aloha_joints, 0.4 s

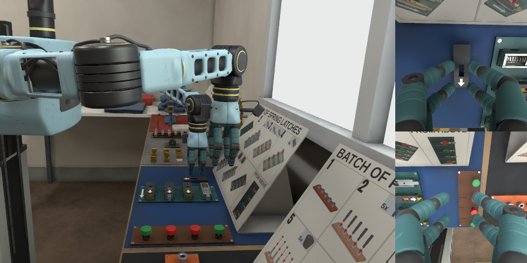R joints 94 44 -88 93 -87 95 -40, 508 -195 190, 0 0 -100, 0 -100 0, 30, tips 19 -24 131, 19 23 131, -19 23 131, -19 -23 131. L joints 82 32 -98 93 -98 78 -28, 482 108 45, 0 -1 -100, 1 -100 1, 16, tips 19 16 131, 19 -16 131, -19 -16 131, -19 17 131. Torso joints 664. Base. Camera 371 -888 419, 11 97 -24, 99 -10 4
[1.433, 0.564, -1.712, 1.624, -1.703, 1.355, -0.481, 0.14, 0.019, 0.016, 0.131, 0.019, -0.016, 0.131, -0.019, -0.016, 0.131, -0.019, 0.017, 0.131, 1.638, 0.768, -1.532, 1.628, -1.521, 1.656, -0.705, 0.27, 0.019, -0.024, 0.131, 0.019, 0.023, 0.131, -0.019, 0.023, 0.131, -0.019, -0.023, 0.131, 0.664, 0.000, 0.000, 0.000]

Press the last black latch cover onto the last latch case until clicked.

[1.424, 0.553, -1.720, 1.611, -1.715, 1.349, -0.480, 0.15, 0.019, 0.016, 0.131, 0.019, -0.017, 0.131, -0.019, -0.016, 0.131, -0.019, 0.016, 0.131, 1.638, 0.768, -1.532, 1.628, -1.521, 1.656, -0.705, 0.27, 0.019, -0.023, 0.131, 0.019, 0.023, 0.132, -0.019, 0.023, 0.131, -0.019, -0.024, 0.131, 0.664, 0.000, 0.000, 0.000]
